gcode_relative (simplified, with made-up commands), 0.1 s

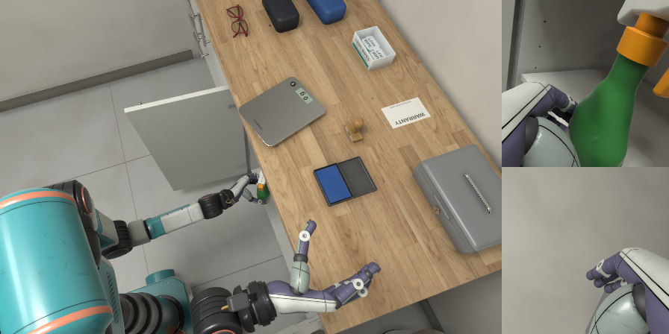R 541 -104 1259, 79 61 8, 61 -78 -14, 93, tips 15 -10 122, 21 103 119, 4 105 123, -13 105 119, -28 101 98. L 548 268 601, 77 -34 -54, -41 -91 0, 74, tips 15 -7 123, 20 -97 121, 4 -95 123, -13 -89 119, -28 -88 104. Camera 385 -170 1807, 11 41 -91, 95 -32 -3

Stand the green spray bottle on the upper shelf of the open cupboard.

T1 G91 G1 X-0.2 Y-0.2 Z0.0
T2 G91 G1 X23.4 Y1.7 Z-1.1 A-0.1 B0.1 C-1.4 S58.8
